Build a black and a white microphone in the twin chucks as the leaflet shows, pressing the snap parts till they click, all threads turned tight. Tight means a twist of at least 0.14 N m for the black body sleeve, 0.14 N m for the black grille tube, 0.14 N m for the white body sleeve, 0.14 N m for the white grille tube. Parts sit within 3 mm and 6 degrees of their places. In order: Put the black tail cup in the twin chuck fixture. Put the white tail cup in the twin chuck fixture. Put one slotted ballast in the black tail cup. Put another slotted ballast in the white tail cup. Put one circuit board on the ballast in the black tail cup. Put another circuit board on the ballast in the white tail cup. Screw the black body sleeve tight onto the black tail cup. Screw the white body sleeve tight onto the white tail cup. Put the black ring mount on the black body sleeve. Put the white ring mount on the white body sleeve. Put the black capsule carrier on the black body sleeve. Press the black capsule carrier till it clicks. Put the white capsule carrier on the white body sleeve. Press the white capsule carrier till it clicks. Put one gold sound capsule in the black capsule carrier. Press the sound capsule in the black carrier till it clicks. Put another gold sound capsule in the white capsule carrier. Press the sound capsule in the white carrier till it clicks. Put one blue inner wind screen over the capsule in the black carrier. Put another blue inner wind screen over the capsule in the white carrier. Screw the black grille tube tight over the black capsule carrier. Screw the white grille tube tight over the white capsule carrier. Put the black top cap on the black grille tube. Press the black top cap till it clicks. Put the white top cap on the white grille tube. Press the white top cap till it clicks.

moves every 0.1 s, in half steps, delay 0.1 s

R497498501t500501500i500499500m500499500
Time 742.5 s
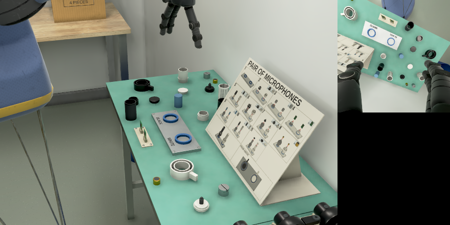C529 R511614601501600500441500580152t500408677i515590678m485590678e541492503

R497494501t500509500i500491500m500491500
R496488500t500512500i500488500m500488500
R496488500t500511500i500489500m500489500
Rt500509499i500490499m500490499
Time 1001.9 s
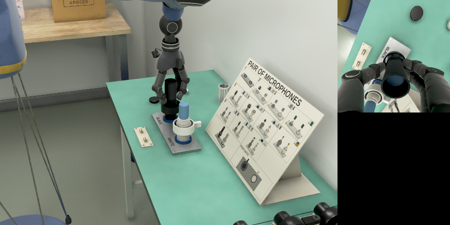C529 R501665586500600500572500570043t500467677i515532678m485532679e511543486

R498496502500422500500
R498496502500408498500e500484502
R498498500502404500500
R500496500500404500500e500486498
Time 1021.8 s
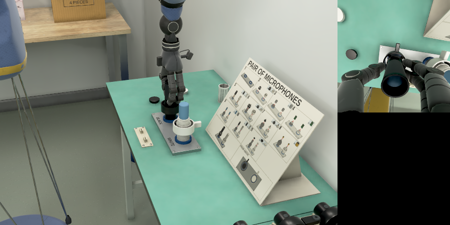C529 R501665587500600500554500416043t500466677i515532678m485532678e511515501

R496498499502406500500
R496498499502406500500e496480509
R498496500502428500500
R498496500500466500500
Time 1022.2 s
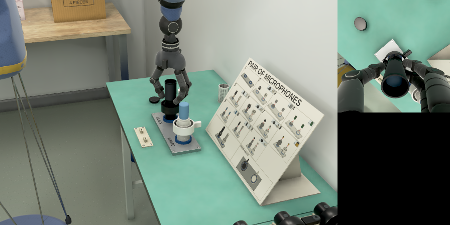C529 R501665587500600500594500466043t500466677i515532678m485532678e511510503

hold
hold
R498498502500500498500t500505500i500496500m500495500
Ri500495500m500494500e501512492
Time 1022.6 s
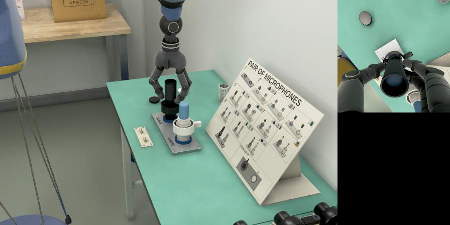C529 R501665587500600500595500470042t500467677i515532678m485531678e511510504

Rt500506500i500495500e502520486
Rt500502500i500495500m500499500
Rt500502499i500499499m500498499
Rm500497499
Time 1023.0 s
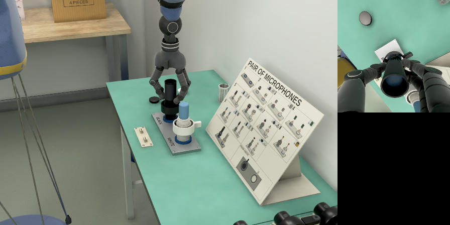C529 R501665587500600500595500470036t500470677i515529678m485529678e511512502

hold
R498496502i500499500
R498496502500504500500e502514490
R497498504500530500500e506552467
R498498502500560500500e506570454
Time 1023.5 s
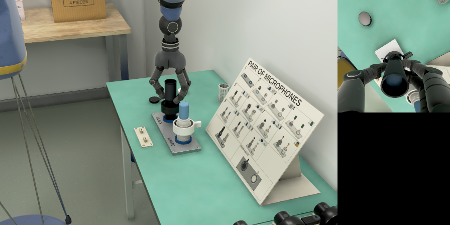C529 R501665587500600500594500466036t500470677i515529678m485529678e511513502

R498498500500580500500
R500498502498590500500
R499498504498594500500
R499498504498594500500
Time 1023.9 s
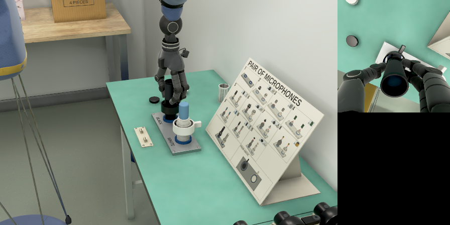C529 R501665587500600500550500413036t500470677i515529678m485528678e512525495

R500498502500594500500e500522488
R498500500500594500500
R498498502500594500500
R498498502498594500500e501522492
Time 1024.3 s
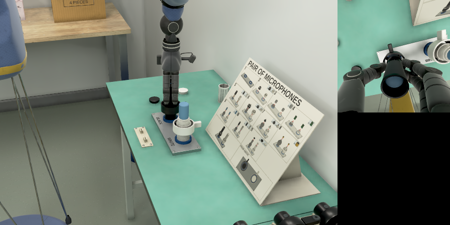C529 R502665587500600500480500402036t500470676i515528678m485529678e512530492

R498498502498592500500
R500498502498592500500
R500498500500594500500e498518487
R500498498500594500500
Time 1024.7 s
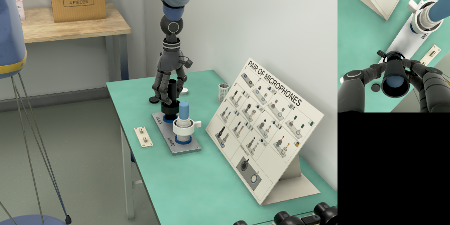C529 R502666587500600500421500439036t500471676i515529678m485528678e512533490

R498498500498590500500e499516492
R498498500498588500500e500504500
R498498500498588500500
R498498500500592500500e497512491
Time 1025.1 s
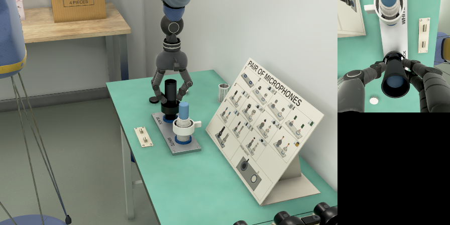C529 R502666587500600500400500502036t500471676i515529678m485529678e512535489

R496498499500594500500
R496496499498594500500
R496498499498594500500
R496498499498594500500
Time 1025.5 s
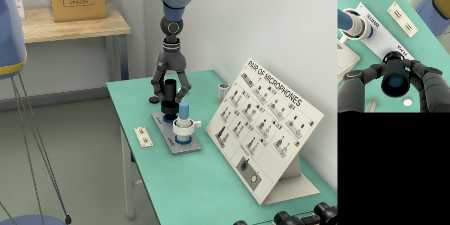C529 R502666586500600500426500567036t500471676i515529678m485528678e512539487

R496498499500594500500
R496498499500594500500
R496498501498596500500e500508498
R494498501498594500500
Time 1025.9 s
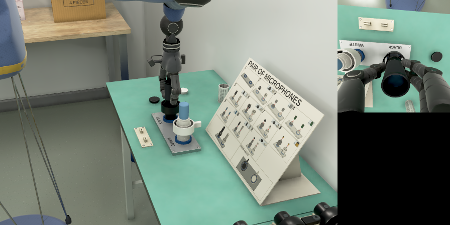C529 R502666586500600500489500599036t500470676i515529678m485528678e511543486

R495496503498594500500
R496498501500592500500
R496498501500580500500e502482502
R494498501500566500500
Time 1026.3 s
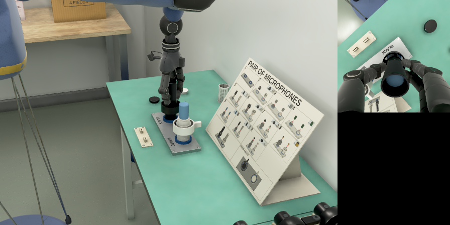C529 R501666586500600500553500585036t500470676i515529678m485528678e511544486

R495496503498548500500
R496500501500532500500
R498498502500516500500e500492498
hold
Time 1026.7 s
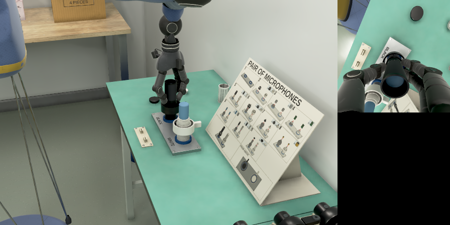C529 R501666587500600500573500568036t500470676i515529678m485529678e511542486

R498496502
hold
Rm500498500
Rt500501500m500499500
Rt500499500i500501500m500501500
Rt500498500i500502500m500502500
Rt500497500i500504500m500503500
Ri500503500
